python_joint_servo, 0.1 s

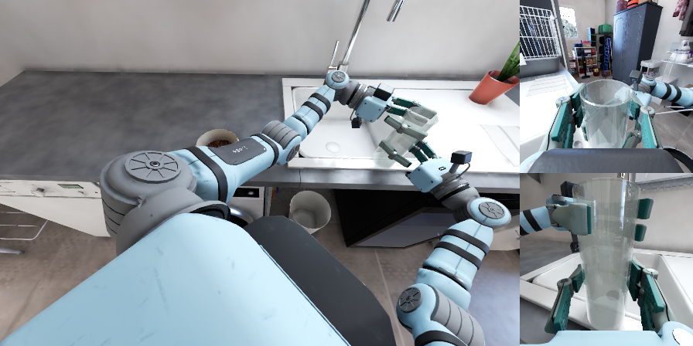R joints 43 -6 61 75 -64 107, 592 46 998, 41 91 -5, 91 -41 0, 63. L joints 60 5 46 85 -84 -73, 592 32 1070, 21 -97 -10, -98 -21 0, 64. Torso joints 307. Camera 69 52 1375, 38 40 -83, 73 -68 0
right.servo_j([0.750, -0.110, 1.059, 1.307, -1.123, 1.868])
right.gripper.move(0.063)
left.servo_j([1.050, 0.093, 0.796, 1.484, -1.460, -1.276])
left.gripper.move(0.064)
torso.move(0.307)

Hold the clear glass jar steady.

right.servo_j([0.748, -0.109, 1.062, 1.308, -1.124, 1.868])
right.gripper.move(0.053)
left.servo_j([1.049, 0.093, 0.800, 1.484, -1.461, -1.274])
left.gripper.move(0.054)
